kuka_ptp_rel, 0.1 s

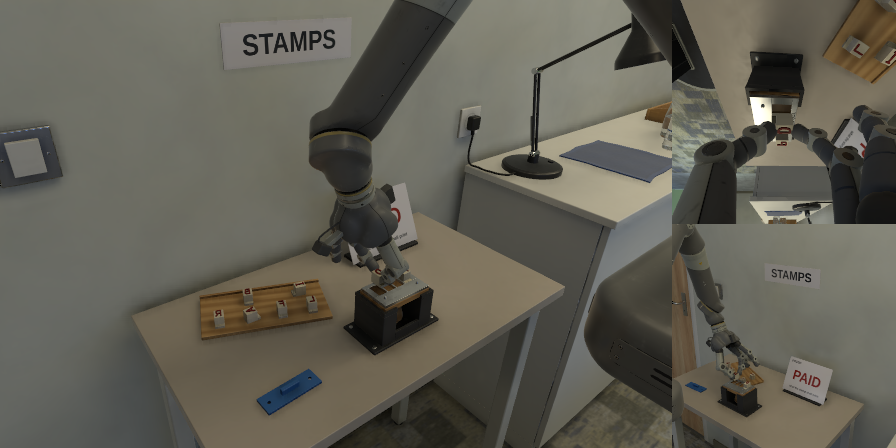R joints -22 38 6 112 -49 52 41, 518 124 134, 4 -37 -93, 100 2 4, 17, tips 0 -21 176, 30 94 176, 0 19 178, -30 94 176. Torso joints 842. Base. Camera 0 613 599, 71 -53 -47, -59 -81 2

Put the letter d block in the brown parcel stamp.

PTP_REL {A1 -0.88, A2 0.11, A3 -0.44, A4 0.28, A5 -0.81, A6 -0.43, A7 1.10}
GRIP(2.8)
